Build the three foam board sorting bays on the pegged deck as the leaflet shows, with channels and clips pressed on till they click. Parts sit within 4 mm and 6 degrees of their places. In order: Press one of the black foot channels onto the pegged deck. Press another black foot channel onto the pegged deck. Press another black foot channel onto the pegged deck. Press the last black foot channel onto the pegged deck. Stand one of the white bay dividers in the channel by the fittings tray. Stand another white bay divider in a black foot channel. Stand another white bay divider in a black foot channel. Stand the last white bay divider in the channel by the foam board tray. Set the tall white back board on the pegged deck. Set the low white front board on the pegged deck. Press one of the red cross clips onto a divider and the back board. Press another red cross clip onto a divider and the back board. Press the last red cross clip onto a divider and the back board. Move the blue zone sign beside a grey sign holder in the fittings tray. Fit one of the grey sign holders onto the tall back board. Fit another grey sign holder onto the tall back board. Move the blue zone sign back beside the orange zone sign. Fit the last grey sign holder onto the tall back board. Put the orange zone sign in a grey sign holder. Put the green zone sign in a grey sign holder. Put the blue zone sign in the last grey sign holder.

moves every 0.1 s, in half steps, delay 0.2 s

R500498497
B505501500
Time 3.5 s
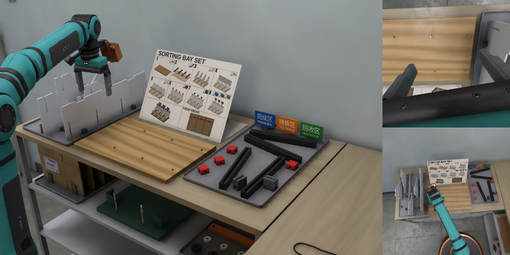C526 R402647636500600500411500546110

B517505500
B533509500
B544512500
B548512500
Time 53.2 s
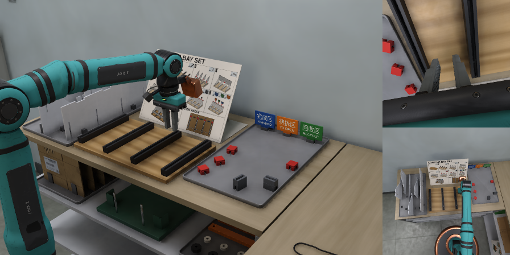C526 R467674616500600499422501563023

R398440611
R397442609
R397448609
R398460608
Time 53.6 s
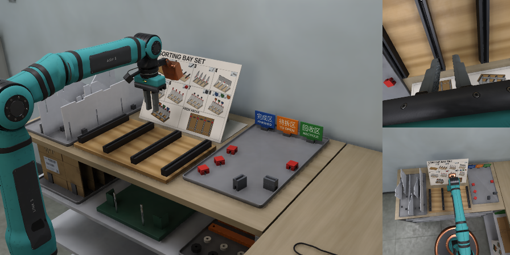C526 R450664635500600499422501563023

R405472601
R426486582
R448494555
R472498529
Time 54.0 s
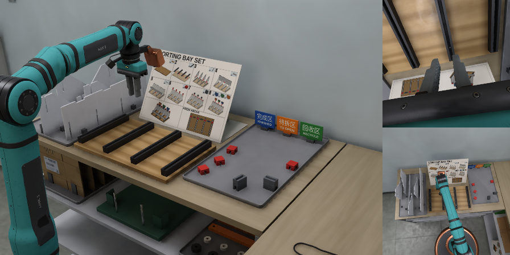C526 R433657653500600499422501563023

R488498511
hold
hold
R499498499
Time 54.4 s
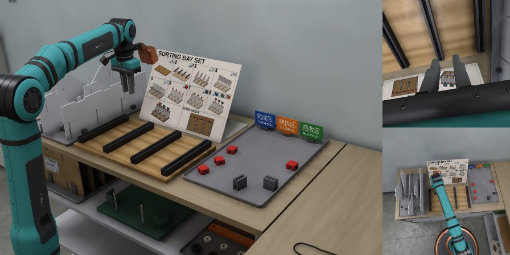C526 R428657659500600499422500563023

hold
B501503500
B505511500
B510523500
B516534500
B520544500
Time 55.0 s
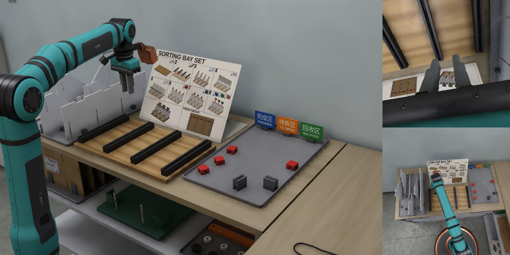C526 R427657660499600500422500563023

B524551500
B526556500
B527558500
B526558500
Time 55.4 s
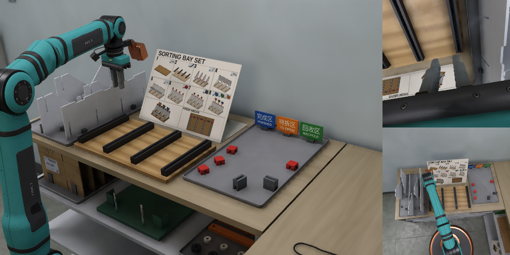C526 R415657676500600500422500563023

B524555500
B522548500
B518540500
B514530500
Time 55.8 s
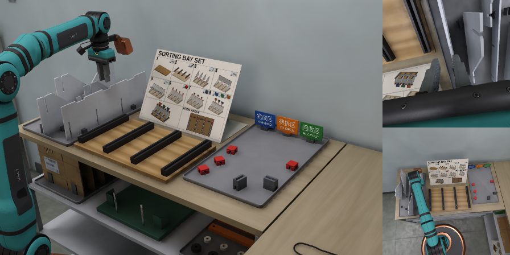C526 R398657697500600500422500563023

B508518500
hold
hold
hold
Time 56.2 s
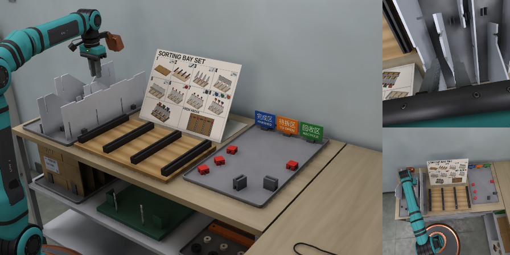C526 R389657709500600499422500563023

hold
hold
hold
R500510497
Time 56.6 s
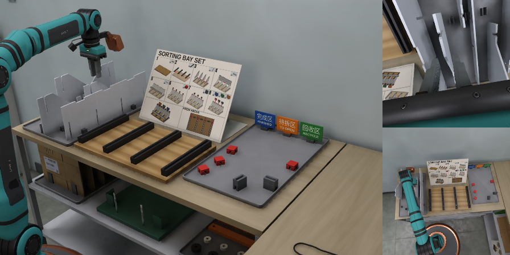C526 R389657708500600500422500563023

R499526496
R499554496
R497574494
R499582493
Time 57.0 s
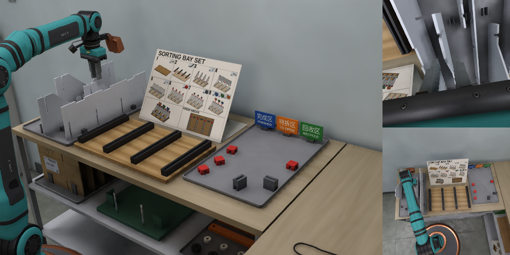C526 R389660708500600500422500563023

R499576493
R497556494501500499500
R499536496
hold
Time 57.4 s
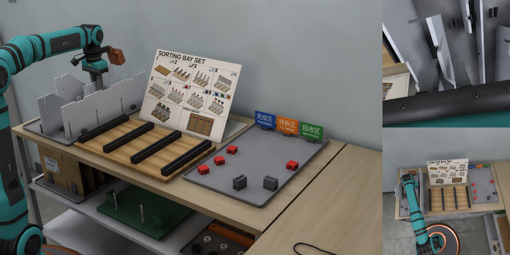C526 R389674707500600500422500563023

hold
R499500499
R499498499500500500477
hold
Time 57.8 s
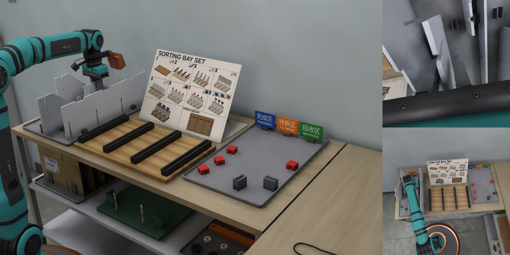C526 R389677707500600500422500563023

hold
hold
R499496499
R499482499
R499464499
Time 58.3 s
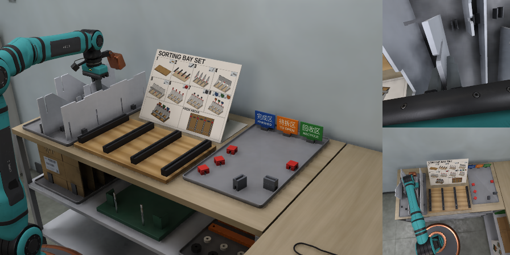C526 R389677707500600500422500563004

R500434497
R500414497
R501416499
R500434500
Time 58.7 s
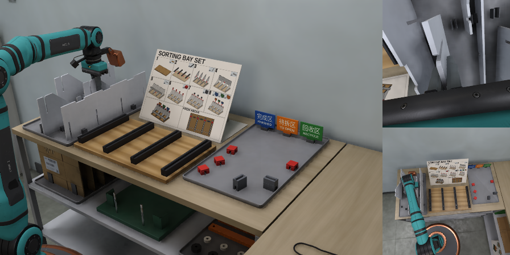C526 R389672707500600500422500563004

R500460500
hold
hold
hold
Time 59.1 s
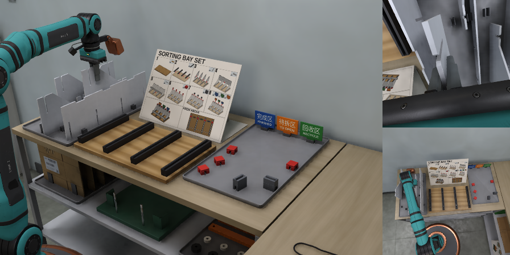C526 R389660707500600500422500563004

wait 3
R499498496
hold
R500498497
hold
hold
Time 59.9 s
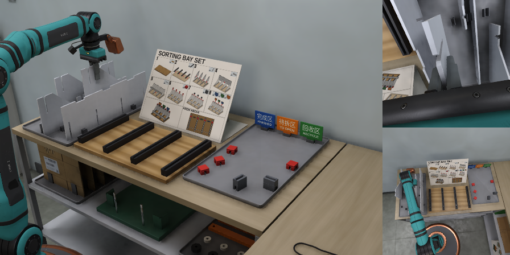C526 R389660707500600500422500563004

R499482499
R499460499
R500430497
R502408496500502500500
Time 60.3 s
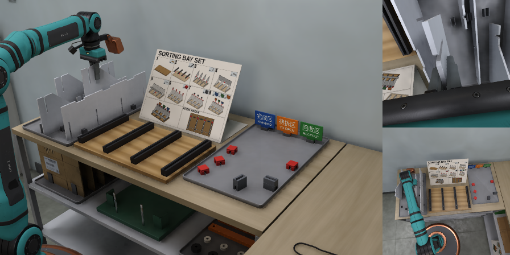C526 R389659707500600500422500563004

R510402488500510500500
R523408472500522500500
R551424446500546500500
R576442423500568500500
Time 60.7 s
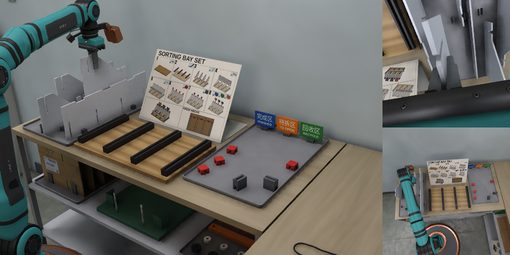C526 R390646707500600500423500564004

R597470402500586500500
R609498391500598500500
R615522386499602499500
R615536386499604499500
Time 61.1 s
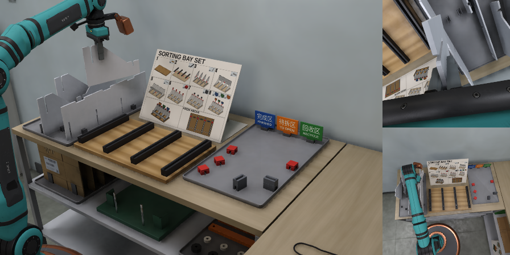C526 R401635696500600501450499587004

R615542386497602500500
R615544386497602500500
R616542384497602497500
R615540383497604497500
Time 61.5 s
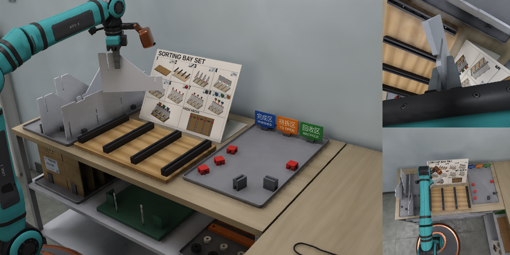C526 R420640677499600501509499600004

R615538383497604497500
R616536384497604500500
R616536384497604500500
R616536384497604500500
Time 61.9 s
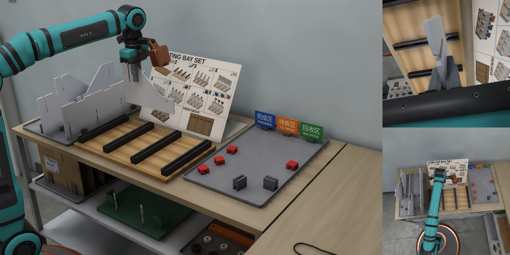C526 R440647657500600501565500576004

R615536383499604499500
R613536384499604499500
R613536384499604499500
R613538387497604500500
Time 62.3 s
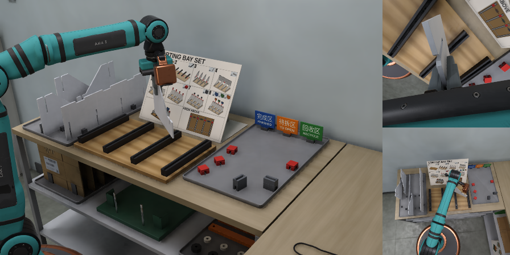C526 R460653638499600501597501524004

R605538395497596500500
R590536409497582500500
R567528431497560500500
R544518453499542499500
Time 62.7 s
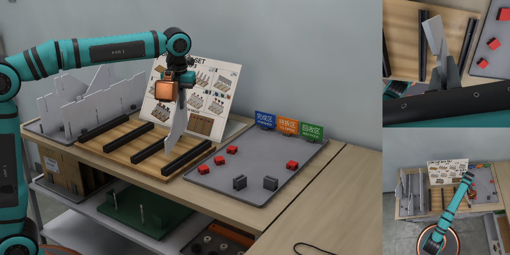C526 R479660618499600501593501464004

R523508475
hold
hold
hold
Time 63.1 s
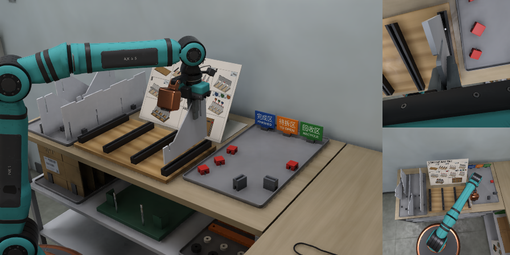C526 R489664609500600500579500438004

hold
hold
hold
R494496500
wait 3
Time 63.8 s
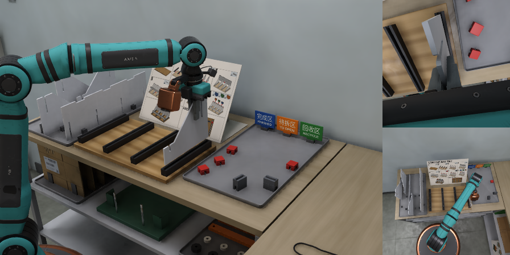C526 R489664609500600500578500438004

hold
R497506500500502500500
R497514500
R497522500
R499522499
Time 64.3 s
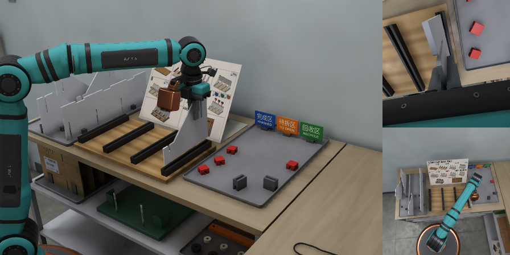C526 R489664609500600500578500438004

R499524499
R499524499
R496524498
R496520498
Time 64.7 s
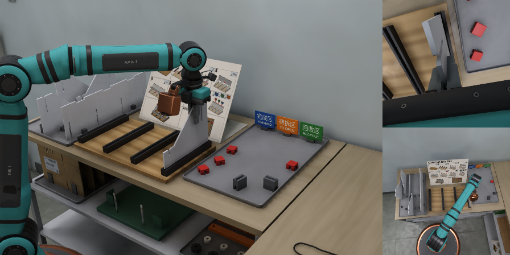C526 R489669609500600500578500437004

R496512498
hold
hold
hold
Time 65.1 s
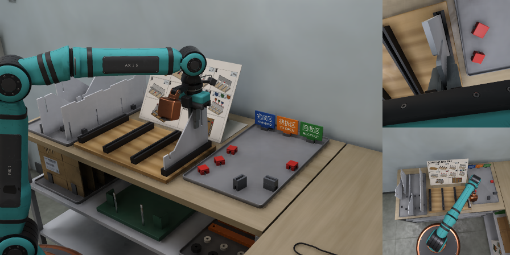C526 R489672609500600500578500437004

R497502500501500501514
hold
R497498500500500500500
hold
R499492499
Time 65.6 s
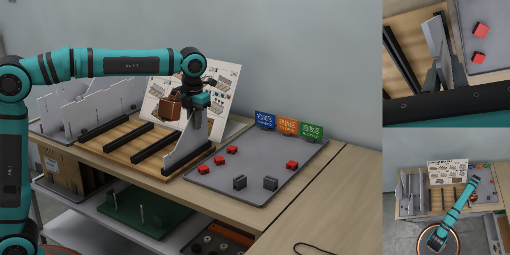C526 R489673609499600500578501437018

R499480499
R499460499
R496430498
R496404498
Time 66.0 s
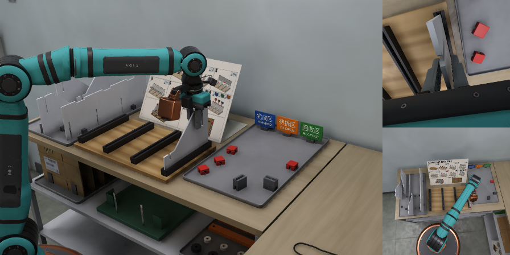C526 R489672609499600500578500437018

R496390501
R493392504500498500500
R481414518500488500500
R467440534500476500504
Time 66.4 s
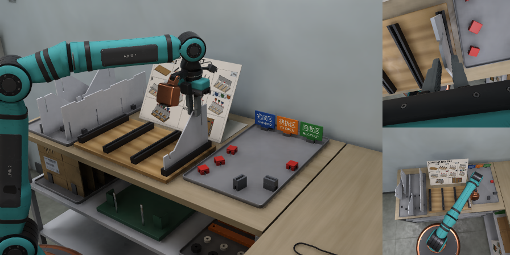C526 R489658609500600500578500437018

R442472564500456500500
R418494588500440500500
R401512608503426500500
R392520619503420500500
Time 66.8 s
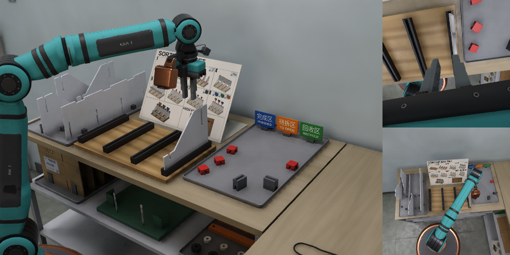C526 R484647614500600499585500447022

R389522622503416500500
R386522624500416500500
R386516624500414500500
R386512624501414501500
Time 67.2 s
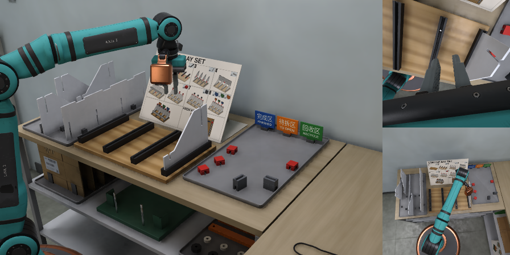C526 R467650634500600500600500490022

R386508624501414501500
R385504626503416500500
R385502626503416500500
R385500626503414500500
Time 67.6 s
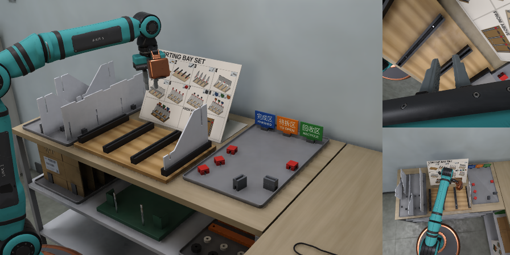C526 R448652655500600499591501541022

R386498624501414501500
R386498627501414501500
R386498627501414501500
R386500627501414501500
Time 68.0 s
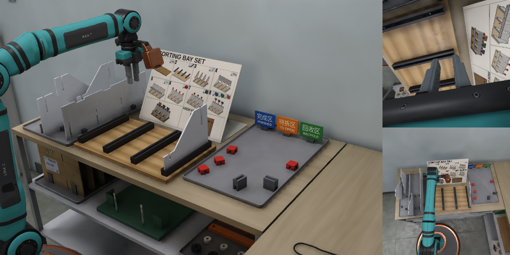C526 R429653677500600499560500580022

R386500627501416501500
R388500626503416503500
R388500626503416503500
R388500626503414503500
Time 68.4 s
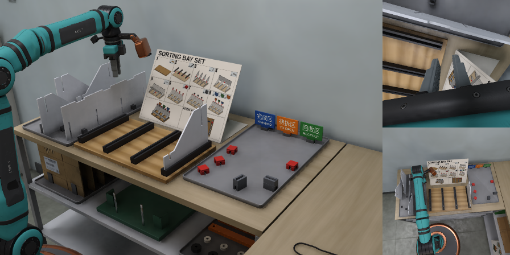C526 R410653699500600499513501599022

R385502626503414500500
R386504624503416500500
R395512616501422501500
R408518604501430501500
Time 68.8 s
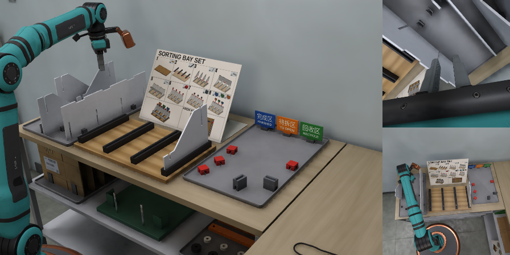C526 R391653721500600499462501593022

R431520579501446501500
R453514553501464501500
R475506526501482501500
hold
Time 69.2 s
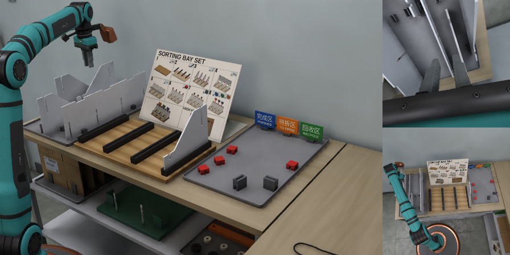C526 R375656739501600499427501568022

hold
hold
hold
hold
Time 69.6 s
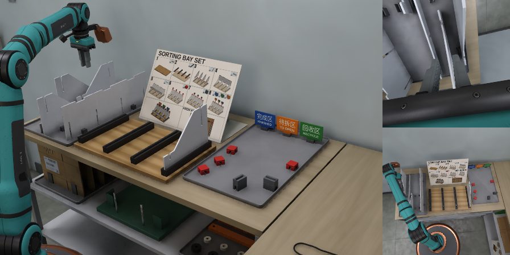C526 R372657743500600500422500562022

R503498497
R504498496
hold
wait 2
R507510507
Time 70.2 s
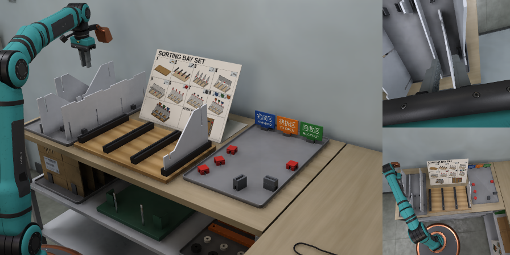C526 R372657743500600500422500562022

R518524519
R530548538
R541566549500498500500
R538580546
